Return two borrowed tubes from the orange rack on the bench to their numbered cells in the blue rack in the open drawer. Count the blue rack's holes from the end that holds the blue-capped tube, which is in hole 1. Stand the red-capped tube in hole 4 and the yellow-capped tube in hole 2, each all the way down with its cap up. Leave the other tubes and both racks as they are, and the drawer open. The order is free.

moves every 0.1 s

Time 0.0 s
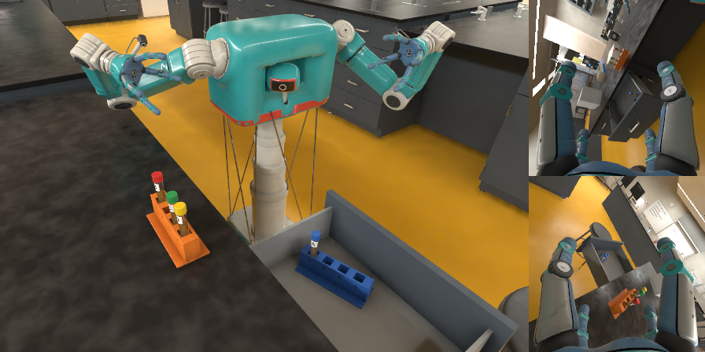C535 R442577452587527459460492409126t500427623i572500623m500572623r428500623e386611527 L595573487421521442450533580126t500573623i573500623m500427623r427500623e635624558

R500499500t500501500i499500500m500499500r501500500 L500499500
R500501494502504499500t500509500i491500500m500491500r509500500
R501505484506509497500t500512500i488500500m500488500r512500500
R502506478508513496500t500511500i489500500m500489500r511500500
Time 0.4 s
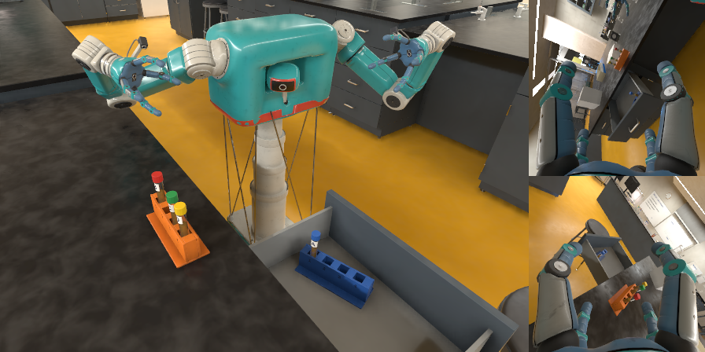C535 R443579447584527453452499412112t500437624i563500624m500563624r437500624e385610527 L595573487421521442450533580126t500573623i573500623m500427623r427500623e635624557

R503505478509515496500t500508499i490500499m500490499r510500499
R503504481509515496500t500506500i490500500m500490500r510500500e497492500
R502503482509515496500t500505500i489500500m500489500r511500500e497492497
R502502483509515496500t500506500i488500500m500488500r512500500e497490495
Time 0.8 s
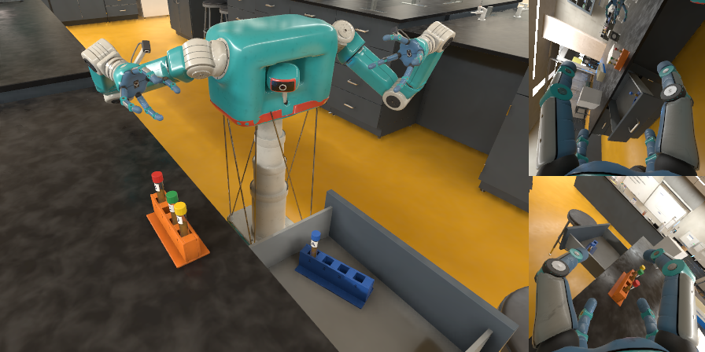C535 R443581438574530439434514426093t500444623i551500623m500551623r449500623e384606527 L595573487421521442450533580126t500573623i573500623m500427623r427500623e635624557

R503502484510515497500t500507500i489500500m500489500r511500500e495490495
R503502485510515496500t500508500i489500500m500489500r511500500e496491491
R503502485509514496500t500508500i488500500m500488500r512500500e496492489
R503501485509514496500t500508500i488500500m500488500r512500500e496493485
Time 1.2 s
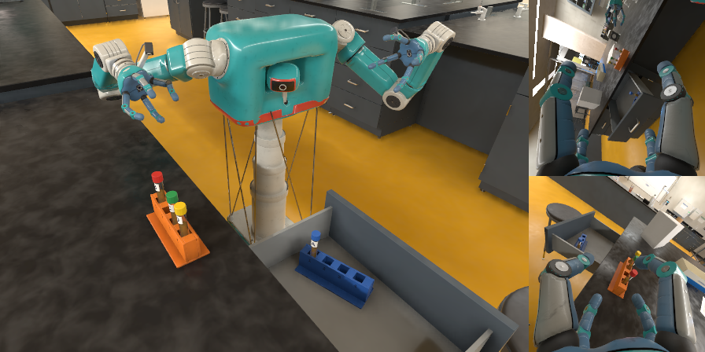C535 R445582431561535429421527445072t500454623i539500623m500539623r461500623e382602523 L595573487421521442450533580126t500573623i573500623m500427623r427500623e635624558

R503501485509515496500t500508500i495500500m500495500r505500500e497494481
R503501485509515496500t500511500i495500500m500495500r505500500e497490480
R503501485510515496500t500506500e497489477
R504502485510515496500t500507498i485500496m500485496r515500496e499491472
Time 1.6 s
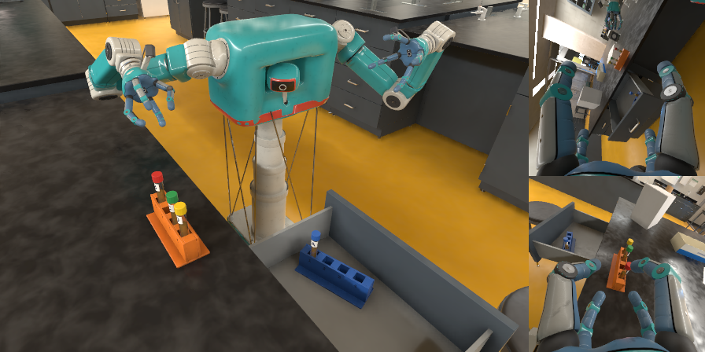C535 R446583424546543422413538469056t500463623i533500623m500533623r467500623e380598514 L595573487421521442450533580126t500573623i573500623m500427623r427500623e635624557

R504502485509515496500t500504500i499500500m500499500r501500500e500490472
R504502485509515496500t500508498i490500497m500490497r510500497
R504502485509515496500t500516496i483500493m500483493r517500493
R504503484509515496500t500501501i504500501m500504501r496500501
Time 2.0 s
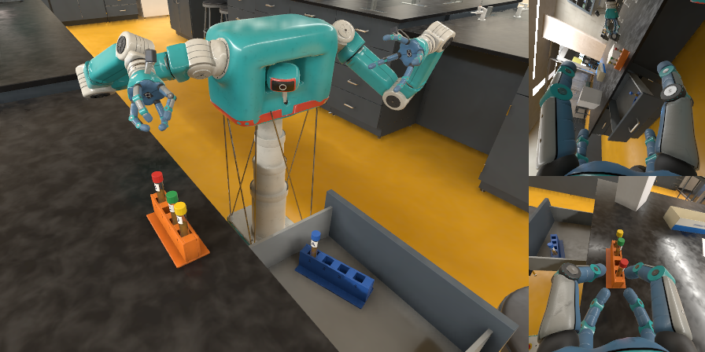C535 R447585418533550420411545491037t500472621i523500621m500523621r477500621e380591502 L595573487421521442450533580126t500573623i573500623m500427623r427500623e635624558

R504503484509515496500
R504504484509515496500
R504506483509515496500
R504508482509515496500t500499500
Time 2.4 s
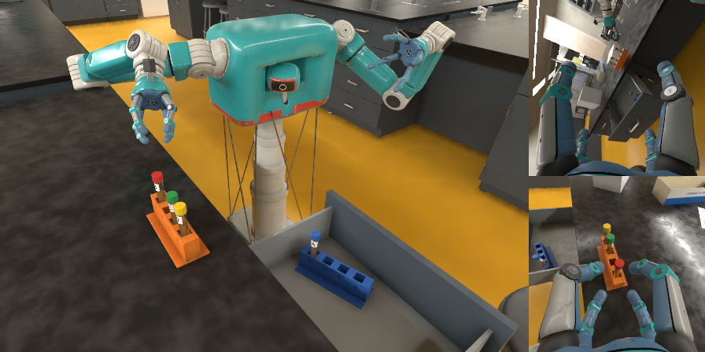C535 R448588410518560422415549518048t500469623i530500623m500530623r470500623e382581490 L595573487421521442450533580126t500573623i573500623m500427623r427500623e635624558

R504510482509515496500
R504512482509514496500i501500500m500501500r499500500
R503514483508513496500
R502511488506509497500
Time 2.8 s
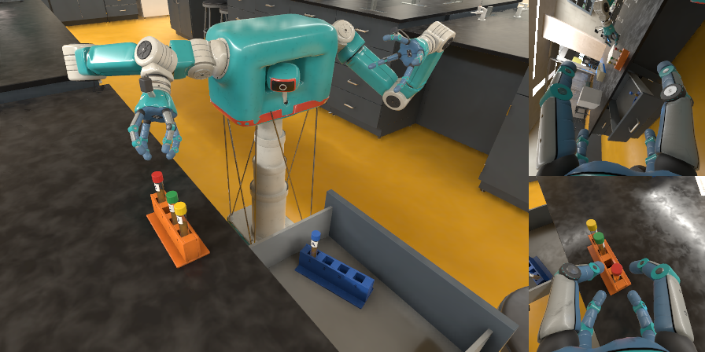C535 R450595401505570429425550544049t500469623i531500623m500531623r469500623e387571480 L596573487421521442450533580126t500573623i573500623m500427623r427500623e635624558

R501504495
R500500500500501500500
R499499501
hold
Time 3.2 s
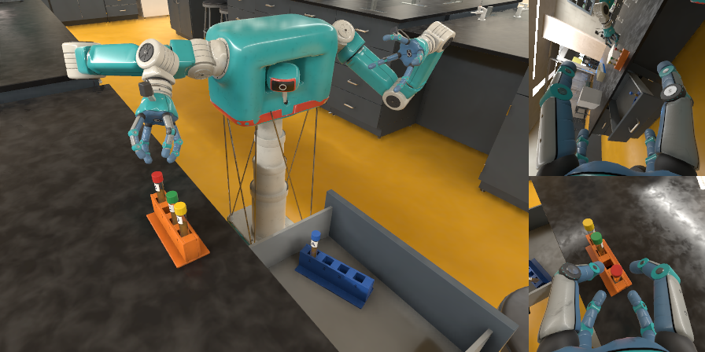C535 R450595401503570429426550546049t500469623i532500623m500532623r468500623e388569478 L595573487421521442450533580126t500573623i573500623m500427623r427500623e635624558

R500502498
R499507494
R499511493
R499514494e501495500
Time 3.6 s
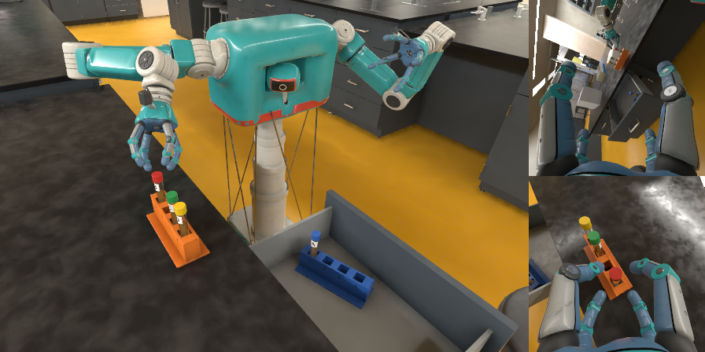C535 R450599399503571429426550546050t500469623i532500623m500532623r468500623e389569478 L595573487421521442450533580126t500573623i573500623m500427623r427500623e635624558

R500514496
R500513499
R499511500501499499500
R499508500
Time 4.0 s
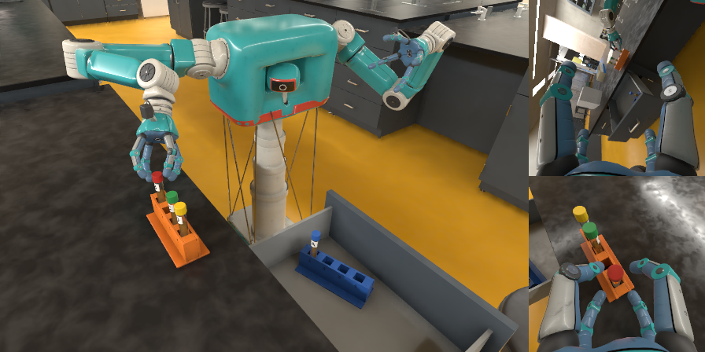C535 R450605397505571430426550546050t500469623i532500623m500532623r468500623e389568478 L595573487421521442450533580126t500573623i573500623m500427623r427500623e635624557

R500504500500500500500
R500501501
hold
hold
hold
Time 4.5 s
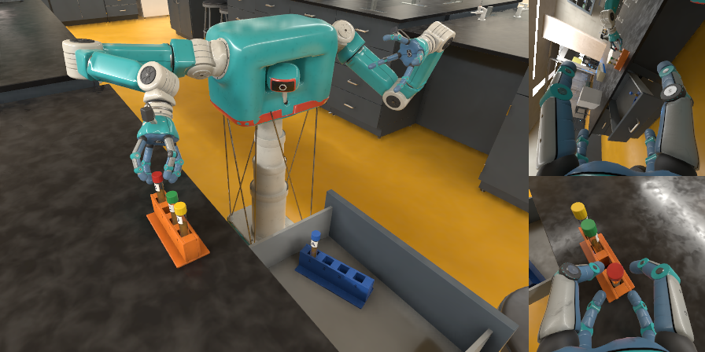C535 R450606397504571430426550546050t500469623i532500623m500532623r468500623e389568478 L595573487421521442450533580126t500573623i573500623m500427623r427500623e635624557

hold
hold
R499497500
hold
R500498501
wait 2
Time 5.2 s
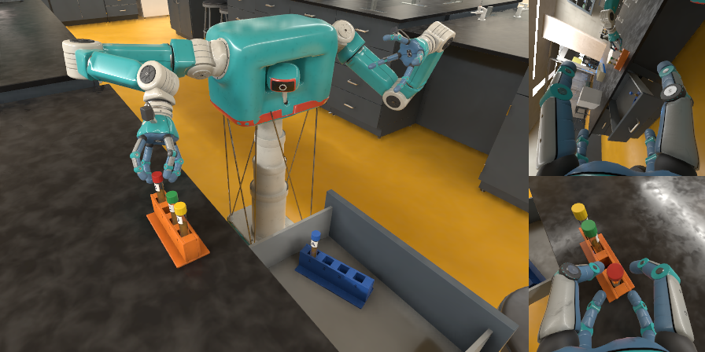C535 R450606397504571430426550546050t500469623i532500623m500532623r468500623e389568478 L595573487421521442450533580126t500573623i573500623m500427623r427500623e635624557

Rt500511500i491500500m500512500r488500500
Rt500513500m500516502r484500502
Ri491500500m500516501r484500501
Ri493500500m500516500r484500500
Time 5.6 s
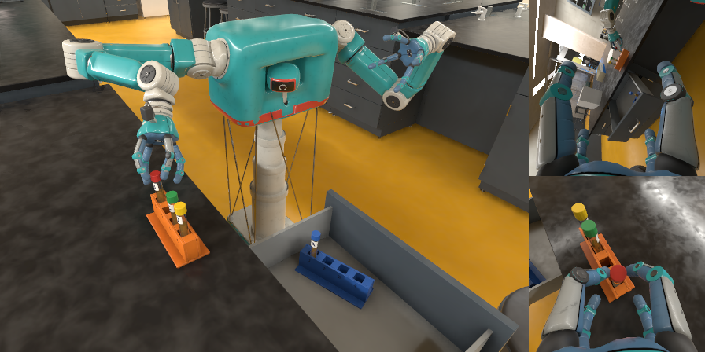C535 R450606397504571430426550546053t500480624i524500624m500546625r454500625e389568478 L595573487421521442450533580126t500573623i573500623m500427623r427500623e635624557

Rt500504499i493500499m500515499r485500499
Rt500505498i490500498m500512499r488500499
Rt500506498i489500497m500509499r491500499
Rt500507498i488500497m500507500r493500500
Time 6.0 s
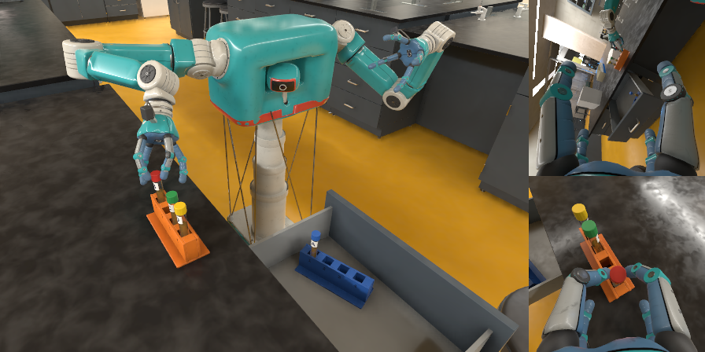C535 R450606397504571430426550546065t500481623i522500624m500559624r441500624e389568478 L596573487421521442450533580126t500573623i573500623m500427623r427500623e635624557

Ri487500496m500506500r494500500
Rt500507497i486500494m500505500r495500500
hold
hold
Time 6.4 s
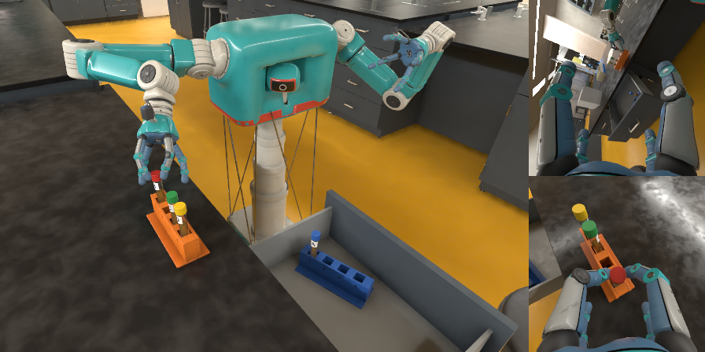C535 R450606397504571430426550546070t500481623i521500624m500565624r435500624e389568478 L596573487421521442450533580126t500573623i573500623m500427623r427500623e635624557

R499494500
R499488500
R500482500
R500480501
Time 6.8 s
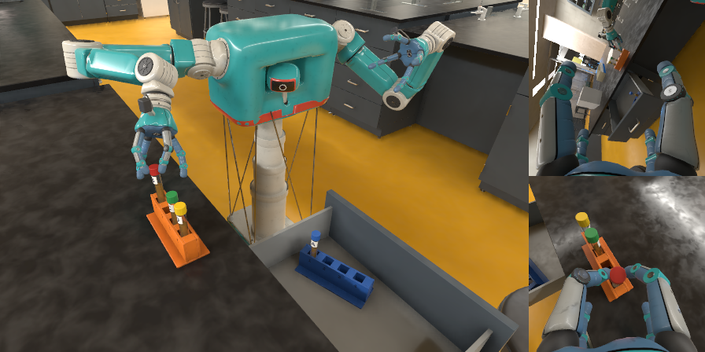C535 R450601397504571430426550546070t500481623i521500624m500565624r435500624e389568478 L595573487421521442450533580126t500573623i573500623m500427623r427500623e635624557

R500477501
R500475501
R500475501
R500478501
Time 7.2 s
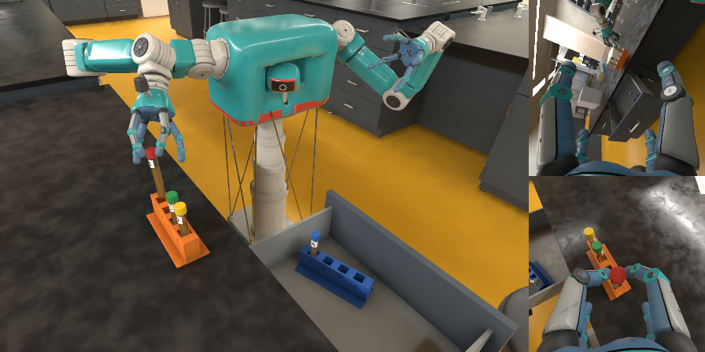C535 R450591398504571430426550546070t500481623i521500624m500565624r435500624e389567477 L596573487421521442450533580126t500573623i573500623m500427623r427500623e635624557

R500487500
hold
hold
hold
R499498501
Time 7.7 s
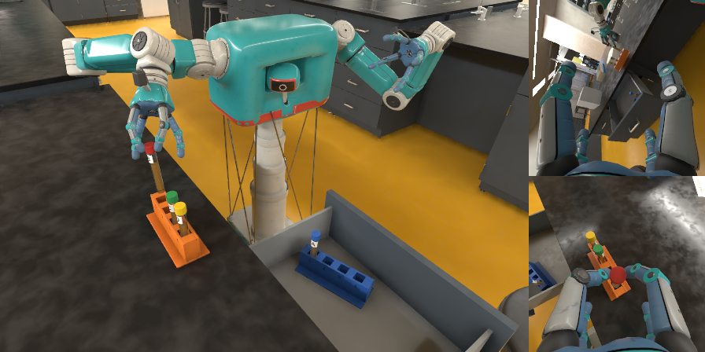C535 R450589397504571430426550546070t500481623i521500624m500565624r435500624e390567476 L595573487421521442450533580126t500573623i573500623m500427623r427500623e635624557

Re500507498
Re500512496
Re501516494
Re501517494
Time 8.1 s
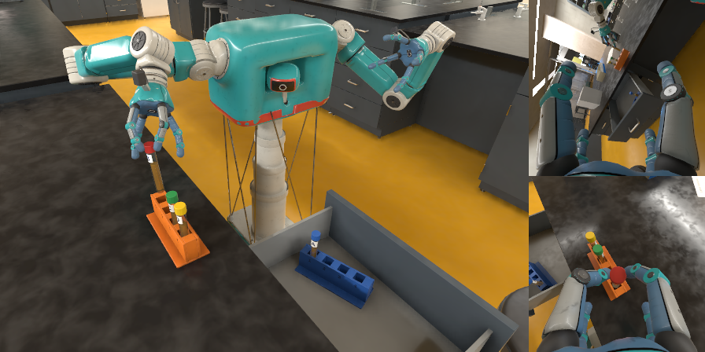C535 R449589397504571430426550546070t500481623i521500624m500565624r435500624e390571474 L595573487421521442450533580126t500573623i573500623m500427623r427500623e635624557

R500500501e503516493
Re503517493
Re504519492
Re505520491 Le500500500
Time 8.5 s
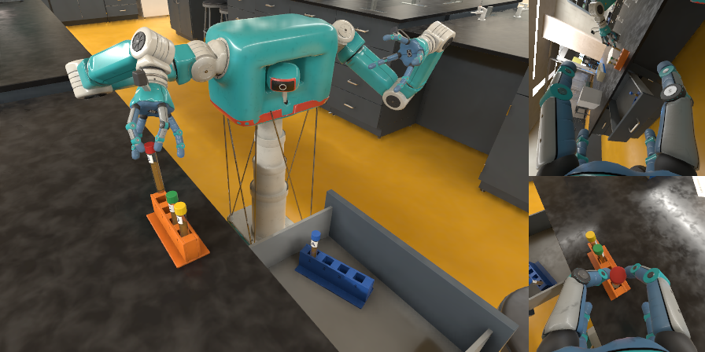C535 R449589398504571430426550546070t500481623i521500624m500565624r435500624e391579471 L595573487421521442450533580126t500573623i573500623m500427623r427500623e635623558

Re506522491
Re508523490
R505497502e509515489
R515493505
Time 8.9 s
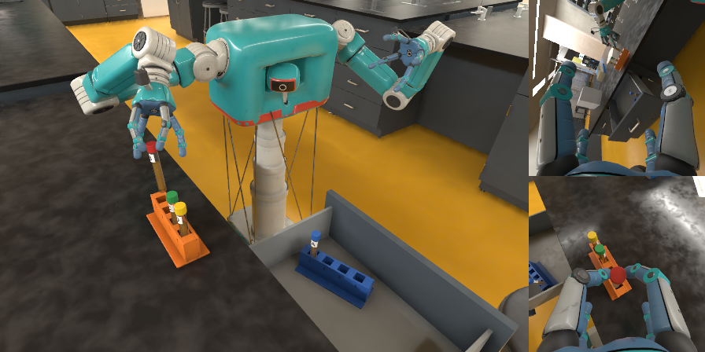C535 R450588398504571430426550546070t500481623i521500624m500565624r435500624e395587467 L595573487421521442450533580126t500573623i573500623m500427623r427500623e635623557

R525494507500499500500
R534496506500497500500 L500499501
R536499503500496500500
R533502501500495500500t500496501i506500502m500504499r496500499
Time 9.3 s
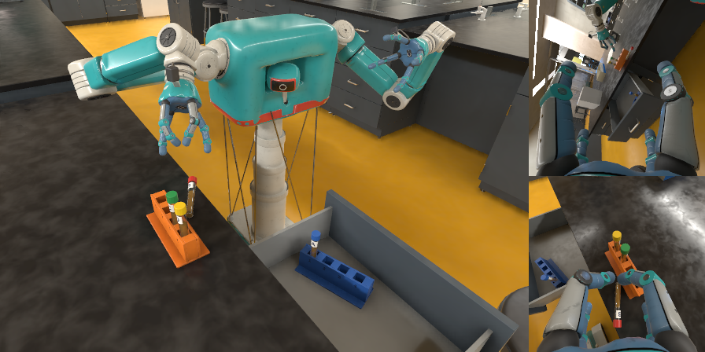C535 R464587400506571430425549543064t500487621i510500619m500565624r435500624e398576462 L595573487421521442450533580126t500573623i573500623m500427623r427500623e635624558

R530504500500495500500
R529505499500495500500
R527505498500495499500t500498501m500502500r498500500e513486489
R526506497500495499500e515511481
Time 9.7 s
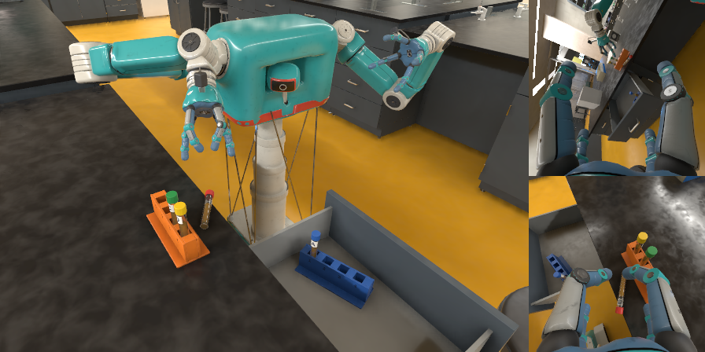C535 R476590399511571430422549538074t500482623i519500623m500569623r431500623e403565458 L596573487421521442450533580126t500573623i573500623m500427623r427500623e635624558

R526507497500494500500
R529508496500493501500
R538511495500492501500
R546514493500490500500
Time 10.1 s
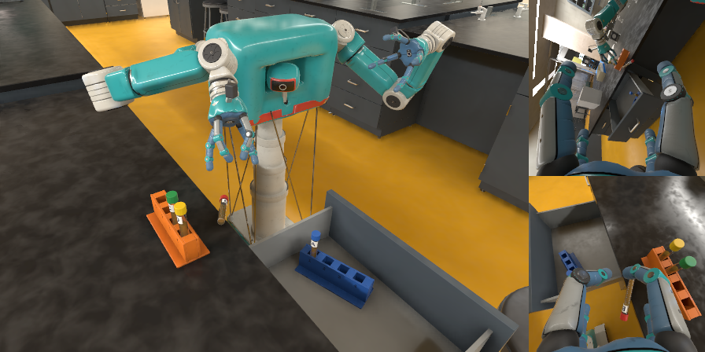C535 R493595396519571432417549528074t500482623i520500623m500570623r430500623e413576447 L595573487421521442450533580126t500573623i573500623m500427623r427500623e635623558

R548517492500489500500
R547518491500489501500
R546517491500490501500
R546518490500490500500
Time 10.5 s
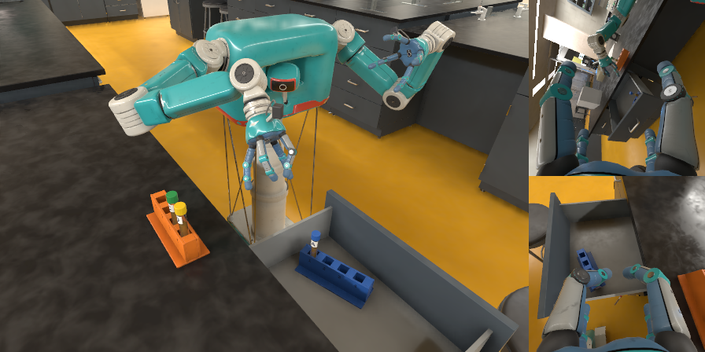C535 R514604392528572437413547515074t500482623i520500623m500570623r430500623e430587438 L596573487421521442450533580126t500573623i573500623m500427623r427500623e635623558

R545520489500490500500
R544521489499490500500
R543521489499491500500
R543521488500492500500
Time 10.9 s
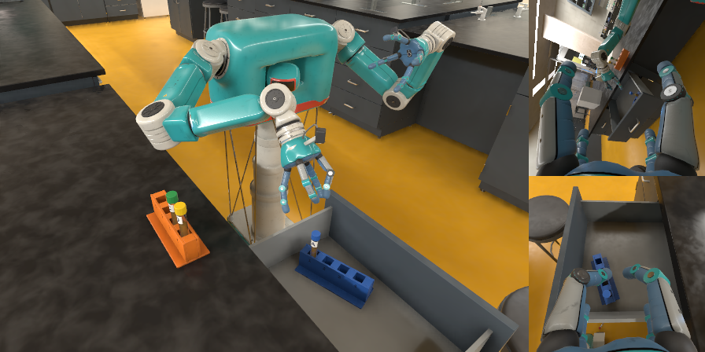C535 R534614386536572441412547503074t500482623i520500623m500570623r430500623e445594434 L596573487421521442450533580126t500573623i573500623m500427623r427500623e635623558

R542522487500493500500
R539523487500495500500
R533522488500497499500
R527520489
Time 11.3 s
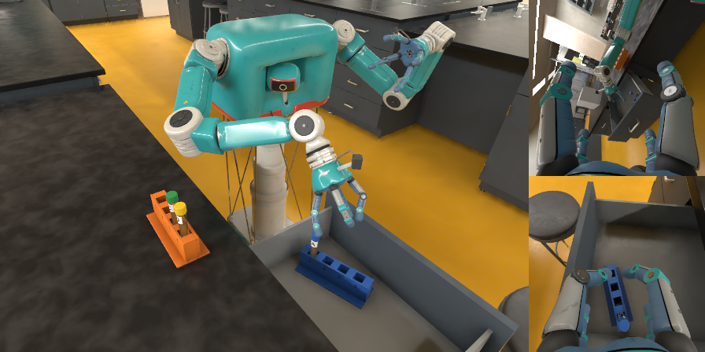C535 R551624380540572444412547497074t500482623i520500623m500570623r430500623e460598433 L596573487421521442450533580126t500573623i573500623m500427623r427500623e635623558

R522517489499500500500
R517515491
R511512493
R506508495
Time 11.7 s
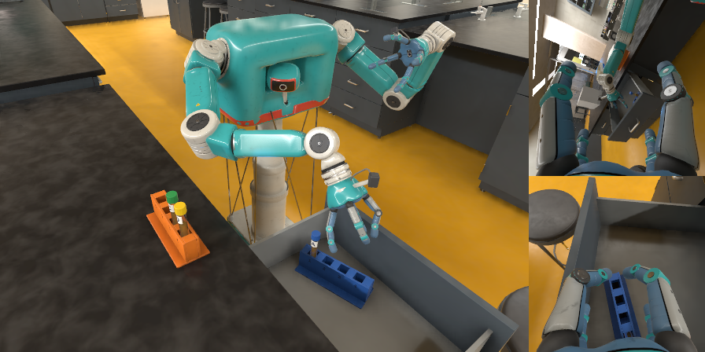C535 R557631376540572444411546497074t500482623i520500623m500570623r430500623e470600434 L596573487421521442450533580126t500573623i573500623m500427623r427500623e635623558

R502503498
hold
hold
R499498500
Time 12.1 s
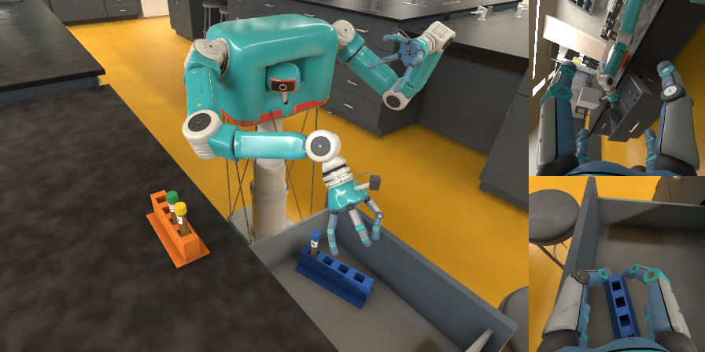C535 R558632376540572444412547497074t500482623i520500623m500570623r430500623e471601435 L596573487421521442450533580126t500573623i573500623m500427623r427500623e635623558

hold
R498496503t500483501i521500500m500472500r528500500
R492490511500501499500t500469500i530500500m500481500r519500500
R484483519500502499500t500466501i536500500m500493499r507500499
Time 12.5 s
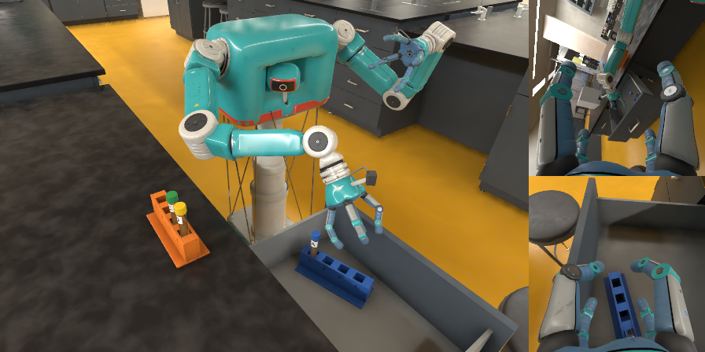C535 R556629379540572443412547498075t500462624i539500624m500551624r449500624e468601434 L596573487421521442450533580126t500573623i573500623m500427623r427500623e635624558

R478477526500502500500t500465499i534500499m500515499r485500499
R473473530500503500500t500473499i529500499m500522499r478500499
R470471532500504499500t500482499
R467471532500504499500m500508499r492500499
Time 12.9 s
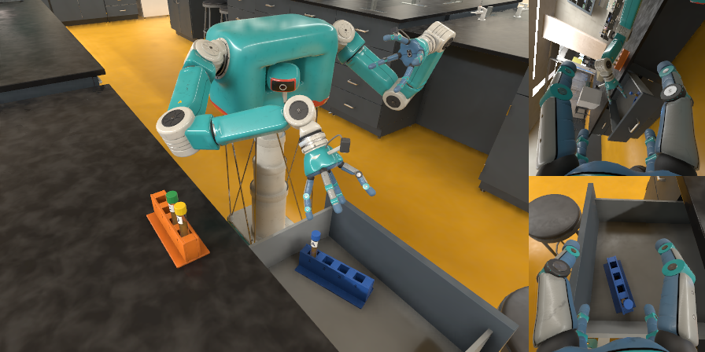C535 R544618392538571441412548502126t500430623i572500623m500572623r428500623e456598433 L596573487421521442450533580126t500573623i573500623m500427623r427500623e635624558

R465471532501505499500t500495500
R464471532501505500500t500498499
R463473531500505500500
R461475530500505499500
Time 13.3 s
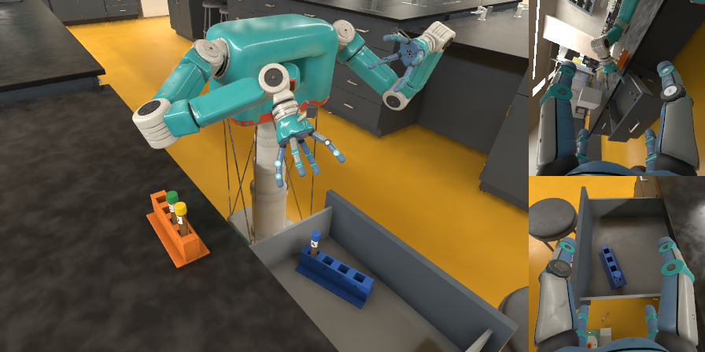C535 R528606405534571438413549508126t500427623i573500623m500573623r427500623e443593434 L596573487421521442450533580126t500573623i573500623m500427623r427500623e635624558

R459477529501504499500
R457480526501504500500
R457488521501504500500e463490513
R459497515500504500500e461493517
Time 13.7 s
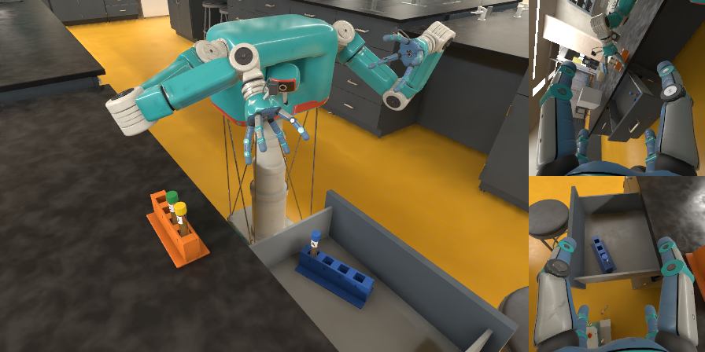C535 R509600415532570436414550513126t500427622i573500623m500573623r427500623e428587439 L596573487421521442450533580126t500573623i573500623m500427623r427500623e635624557

R468506507e465495518
R479510500500501500500e473496516
R490507499
hold
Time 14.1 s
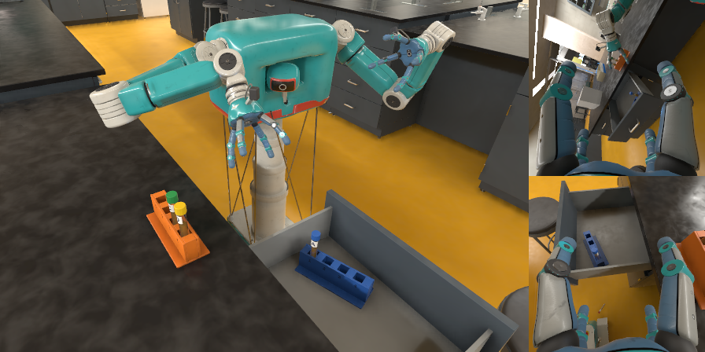C535 R502603416531570436415550514126t500427622i573500623m500573623r427500623e416585445 L595573487421521442450533580126t500573623i573500623m500427623r427500623e635623558

hold
hold
R510491504t500507500i494500500m500493500r507500500
R523483509t500514500i488500500m500487500r513500500
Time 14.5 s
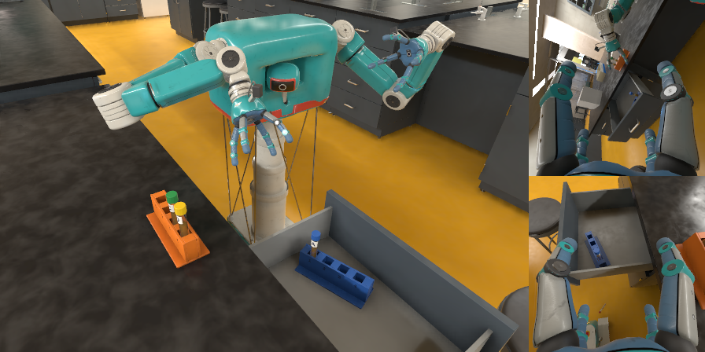C535 R505601417531570436415550514125t500431623i570500623m500569623r431500623e419586443 L595573487421521442450533580126t500573623i573500623m500427623r427500623e635624558

R535479514t500513500i488500500m500488500r512500500
R541480518t500510501i489500500m500488500r512500500e554486476
R544483522500496502500t500506500i489500500m500488500r512500500e551471481
R545488525500491504500t500505500i489500500m500488500r512500500e545470486
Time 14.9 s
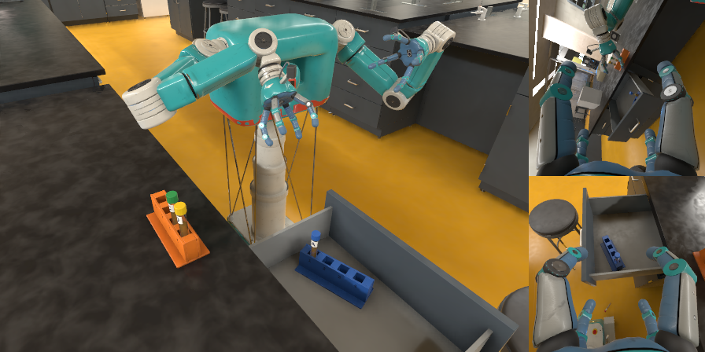C535 R523594425531571437413548511097t500444623i556500623m500554623r446500623e440580433 L595573487421521442450533580126t500573623i573500623m500427623r427500623e635623558

R546496527499487505500t500504500i489500500m500488500r512500500e547480491
R544504528499484506500t500505500i489500500m500488500r512500500e543486495
R539512528499483507500t500507500i489500500m500488500r512500500e536494497
R535517527499482507500t500509500i488500500m500488500r512500500e535503500
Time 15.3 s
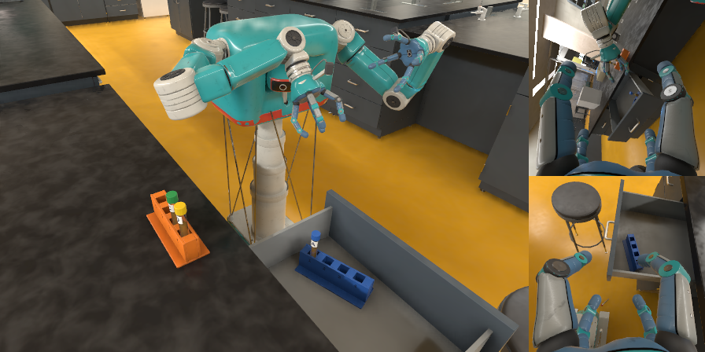C535 R540596436537573443409540492080t500449623i545500623m500542623r458500623e460573430 L596573487421521442450533580126t500573623i573500623m500427623r427500623e635623558

R531521525499482507500t500509500i488500500m500489500r510500500
R526525523499483507500t500509500i493500500m500495500r505500500
R522527521499483507500t500512500i494500500m500496500r504500500
R520528520499482507500t500506500i498500500r502500500
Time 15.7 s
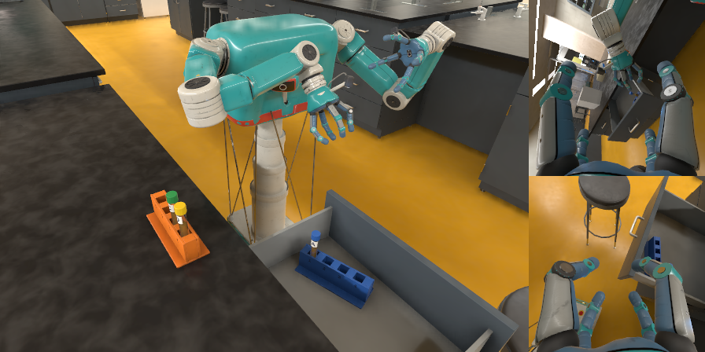C535 R554609447543578454411528464057t500462623i534500624m500533623r467500623e471578431 L596573487421521442450533580126t500573623i573500623m500427623r427500623e635623558

R517529519499483507500t500507499i487500497m500487497r514500497
R515530517499483507500t500503500i498500500m500499500r501500500
R513531516499483507500t500508498i490500497m500490497r510500497
R511531515499483507500t500502500i504500501m500505501r495500501
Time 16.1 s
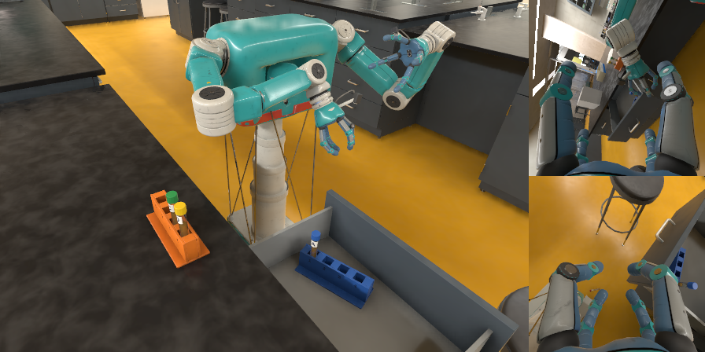C535 R561623454545582464421518442044t500469622i527500622m500526622r474500622e477584432 L596573487421521442450533580126t500573623i573500623m500427623r427500623e635623558

R509532514499482507500
R508532513499482507500
R507532512499483507500
R506533511499483507500
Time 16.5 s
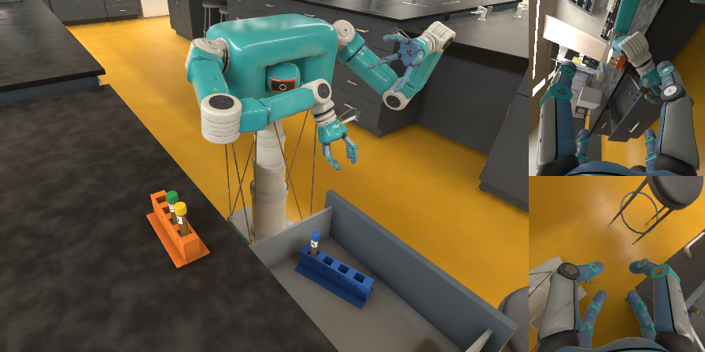C535 R564638460543587475438509422050t500468623i531500623m500531623r469500623e480590434 L596573487421521442450533580126t500573623i573500623m500427623r427500623e635623558

R504533510499483507500
R502533510499483507500
R501534509499483507500
R501534508499483507500
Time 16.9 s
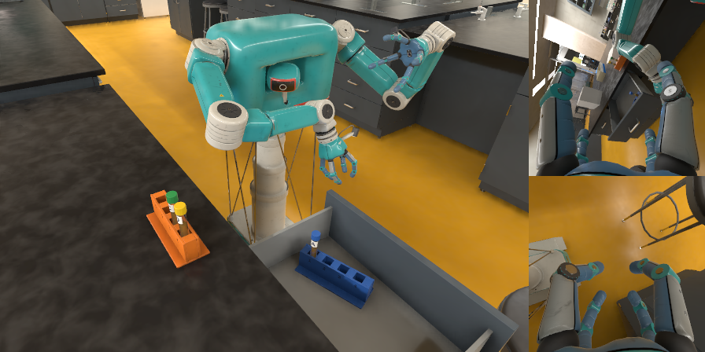C535 R565652464540590484456503410050t500468623i531500623m500531623r469500623e483595435 L596573487421521442450533580126t500573623i573500623m500427623r427500623e635623558

R500534507499483507500
R498535506499483507500e505515506
R496536505498483507500
R495536505498483507500
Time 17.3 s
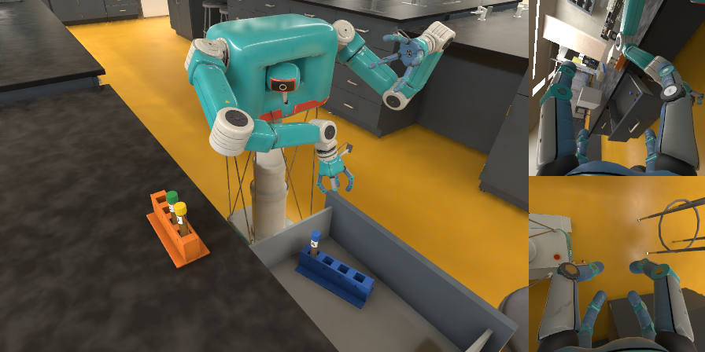C535 R564670467532595492485497401050t500468623i531500623m500531623r469500623e485601438 L595573487421521442450533580126t500573623i573500623m500427623r427500623e635623558

R494537504499483508500
R493537503499483508500
R491538502499483507500
R489538502499483507500
